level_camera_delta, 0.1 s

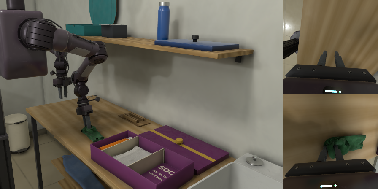R -292 586 1331, 20 95 -26, 56 -32 -76, 24. L -500 488 1593, 0 100 0, 59 0 81, 26. Base. Camera 607, 1 28 96, 100 -2 0

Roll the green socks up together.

R508476488508501506490 L501499499 B500500500
